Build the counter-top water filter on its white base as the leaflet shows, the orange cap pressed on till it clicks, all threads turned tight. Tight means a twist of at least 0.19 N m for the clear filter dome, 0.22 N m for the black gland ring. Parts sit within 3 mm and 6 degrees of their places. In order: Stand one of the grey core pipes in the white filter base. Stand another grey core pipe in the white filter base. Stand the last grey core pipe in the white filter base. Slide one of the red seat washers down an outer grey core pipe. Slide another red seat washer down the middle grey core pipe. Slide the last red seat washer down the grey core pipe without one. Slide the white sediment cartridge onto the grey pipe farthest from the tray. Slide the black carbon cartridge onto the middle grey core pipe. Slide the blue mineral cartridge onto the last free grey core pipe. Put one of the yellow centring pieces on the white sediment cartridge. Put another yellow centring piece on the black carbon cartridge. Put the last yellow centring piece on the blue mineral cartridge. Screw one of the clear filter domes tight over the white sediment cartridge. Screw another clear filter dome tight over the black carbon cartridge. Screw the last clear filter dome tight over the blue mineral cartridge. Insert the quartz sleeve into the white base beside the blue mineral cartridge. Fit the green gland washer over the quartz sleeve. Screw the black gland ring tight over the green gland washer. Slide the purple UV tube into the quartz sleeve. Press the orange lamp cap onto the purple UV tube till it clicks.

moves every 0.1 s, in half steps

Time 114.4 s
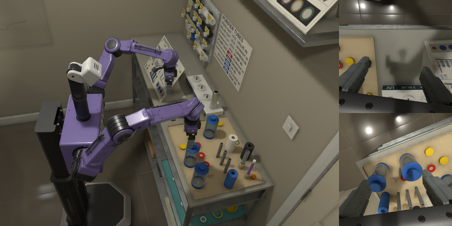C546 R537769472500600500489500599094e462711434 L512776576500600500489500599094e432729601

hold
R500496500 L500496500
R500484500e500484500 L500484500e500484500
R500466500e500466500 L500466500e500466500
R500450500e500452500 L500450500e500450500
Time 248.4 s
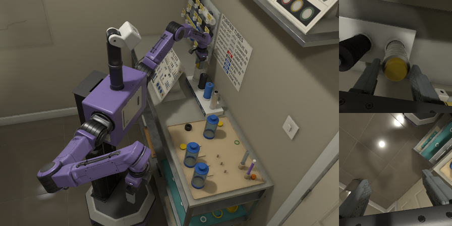C546 R483742386500600500540500592094e409726386 L568798664500600500471500596056e516703612

L500490500e462500532
L500468500e472492514
L499450489
L499446466
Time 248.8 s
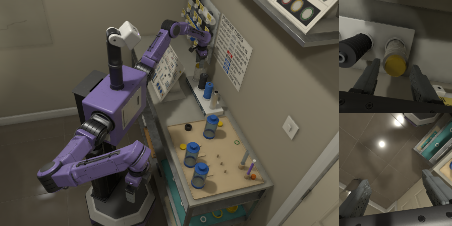C546 R483742386500600500540500592094e409726386 L568794664500600500471500596056e510701615

L500456432
L500474394
L496490366
L494504348
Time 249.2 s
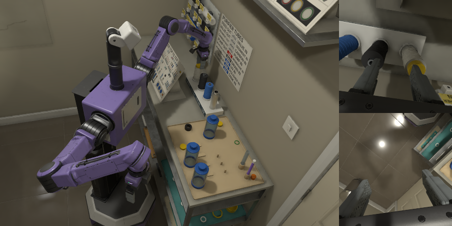C546 R483742386500600500540500592094e409726386 L568788648500600501471499596056e508691606

L490512342
L488518342
L483522342
L483530342
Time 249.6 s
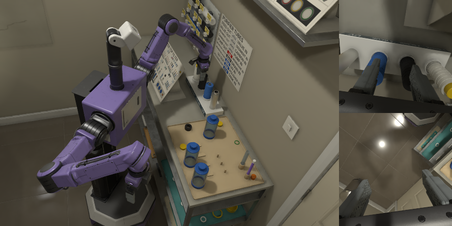C546 R483742386500600500540500592094e409726386 L566791619500600501471499596056e507682591

L479538343
L478546347
L475550348
L473552349
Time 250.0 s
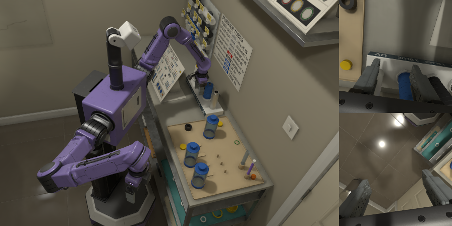C546 R483742386500600500540500592094e409726386 L562798591500600501471499596056e509680577

L470552351
L467552352
L466552351
L462554350
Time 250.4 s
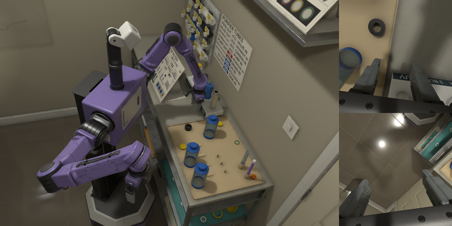C546 R483742386500600500540500592094e409726386 L556808564500600501471499596056e513681562

L459554351
L457554353
L456552354
L454552354
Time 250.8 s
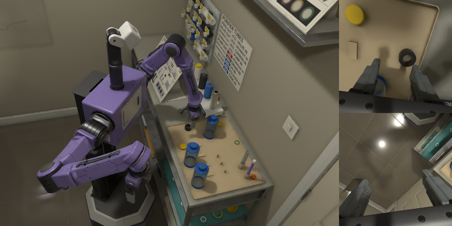C546 R483742386500600500540500592094e409726386 L550816541500600502471499596056e514686544

L453552362
L457550378
L465548404e502540444
L477546437e515536467
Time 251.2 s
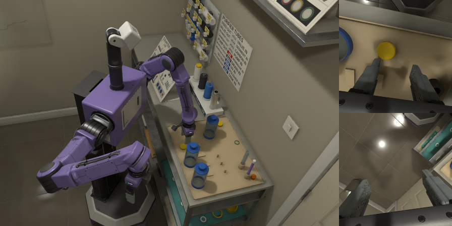C546 R483742386500600500540500592094e409726386 L541827516500600502471499596056e513694529

L489538465e522528484
hold
hold
hold
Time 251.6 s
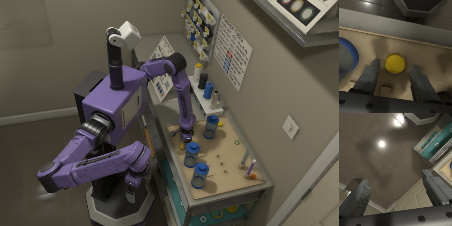C546 R483742386500600500540500592094e409726386 L540832512500600500471500596056e515698527

L498500499
hold
L500506500
L500518500
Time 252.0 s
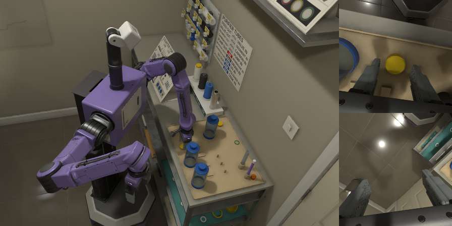C546 R483742386500600500540500592094e409726386 L539832511500600500471500596056e516698527

L500528500
L500530500
L502522501
L500512500
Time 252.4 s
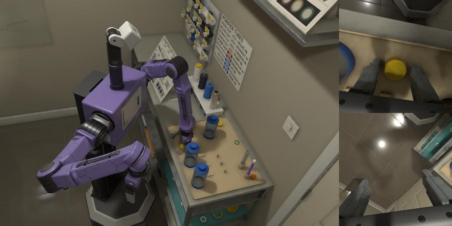C546 R483742386500600500540500592094e409726386 L540837511500600500471500596056e518702525

hold
hold
L500500500500500500460
L500500500500500500460
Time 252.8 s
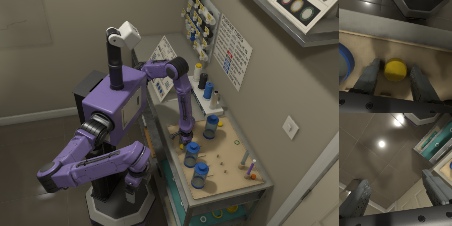C546 R483742386500600500540500592094e409726386 L539837511500600500471500596055e518702525

L500500500500500500460
L500500500500500500490
L500500500500500500490
L500500500500500500490
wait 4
L503480509
L507462523
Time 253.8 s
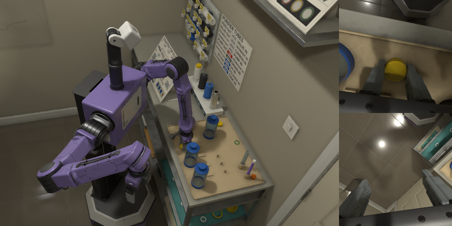C546 R483742386500600500540500592094e409726386 L540836512500600500471500596039e518701525

L517450556
L527450589
L538448620
L543446637
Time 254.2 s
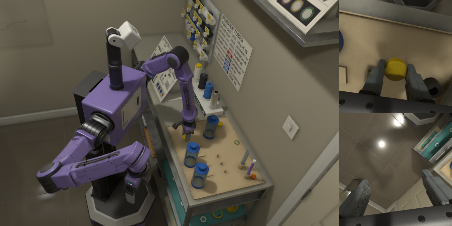C546 R483742386500600500540500592094e409726386 L544827525500600500472500596039e519693538

L545444644
L544442646
L544440646
L544440646
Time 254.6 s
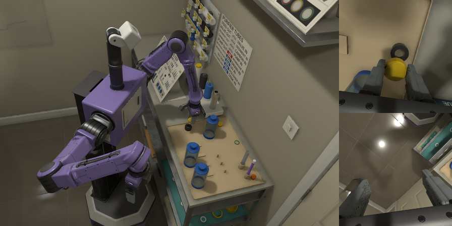C546 R483742386500600500540500592094e409726386 L552817552500600499472501596039e518685559

L546442646
L548442647
L547442649
L547440649
